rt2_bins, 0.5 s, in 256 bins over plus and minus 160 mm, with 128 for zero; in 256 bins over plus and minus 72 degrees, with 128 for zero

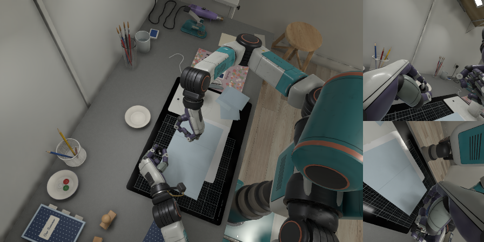R 425 -28 168, 42 46 -78, -91 22 -36, 0, tips 18 34 104, 19 62 104, 6 36 87, -9 32 78, -18 32 70. L 481 42 140, 4 -92 -39, -96 8 -26, 4, tips 16 -28 122, 16 -62 122, 7 -32 70, -8 -29 64, -18 -31 57. Camera 393 305 945, 6 -44 -89, -93 -34 11

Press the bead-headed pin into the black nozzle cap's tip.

0 128 128 128 128 128 128 255 128 128 128 128 128 128 128 128 128 128 128 128 128 128 128 137 123 105 149 136 128 255 127 126 128 129 132 127 128 128 128 128 128 128 128 128 128
